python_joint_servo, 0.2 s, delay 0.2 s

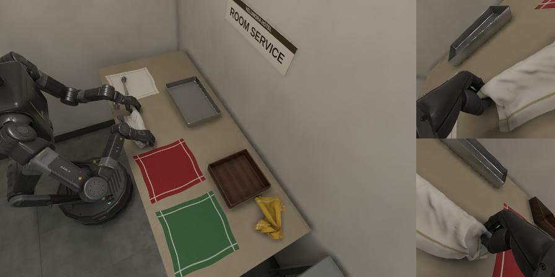R joints 39 42 -59 113 22 -76 61, 461 -169 813, 0 0 -100, 100 0 0, 2, tips 16 44 120, 21 61 124, 4 62 124, -13 62 122, -28 64 109. L joints 22 12 -35 108 0 -87 37, 462 83 813, 0 -1 -100, -100 -1 0, 3, tips 16 -42 121, 21 -59 124, 4 -62 124, -13 -60 122, -28 -62 109. Torso joints 307. Base. Camera 403 -901 1875, 31 47 -82, 89 -45 8
right.servo_j([0.685, 0.737, -1.024, 1.965, 0.376, -1.327, 1.056])
right.gripper.move(0.002)
right.move_thumb(0.016, 0.044, 0.120)
right.move_index(0.021, 0.061, 0.124)
right.move_middle(0.004, 0.062, 0.124)
right.move_ring(-0.013, 0.062, 0.122)
right.move_little(-0.028, 0.064, 0.109)
left.servo_j([0.377, 0.209, -0.610, 1.892, -0.006, -1.523, 0.650])
left.gripper.move(0.003)
left.move_thumb(0.016, -0.042, 0.121)
left.move_index(0.021, -0.059, 0.124)
left.move_middle(0.004, -0.062, 0.124)
left.move_ring(-0.013, -0.060, 0.122)
left.move_little(-0.028, -0.062, 0.109)
torso.move(0.307)
base.move(0.000, 0.000, 0.000)

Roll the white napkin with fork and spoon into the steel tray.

right.servo_j([0.683, 0.736, -1.026, 1.963, 0.374, -1.325, 1.057])
right.gripper.move(0.009)
right.move_thumb(0.015, 0.037, 0.123)
right.move_index(0.021, 0.061, 0.125)
right.move_middle(0.004, 0.062, 0.125)
right.move_ring(-0.013, 0.059, 0.122)
right.move_little(-0.027, 0.061, 0.109)
left.servo_j([0.375, 0.210, -0.611, 1.889, -0.007, -1.521, 0.650])
left.gripper.move(0.011)
left.move_thumb(0.015, -0.035, 0.124)
left.move_index(0.021, -0.061, 0.125)
left.move_middle(0.004, -0.062, 0.125)
left.move_ring(-0.013, -0.058, 0.122)
left.move_little(-0.027, -0.060, 0.109)
